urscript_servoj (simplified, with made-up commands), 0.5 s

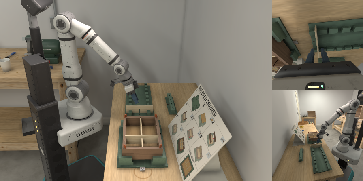R joints 49 -9 143 9 25 -19, 300 -252 935, 29 -23 -93, 61 79 0, 22. Torso joints 400. Camera -509 -1266 1717, 55 68 -48, 78 -62 1
servoj([0.8537, -0.1610, 2.4939, 0.1639, 0.4402, -0.3374])
rq_move(203)
set_torso([0.400])

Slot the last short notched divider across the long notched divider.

servoj([0.8461, -0.0658, 2.5078, 0.2100, 0.3316, -0.3807])
rq_move(212)
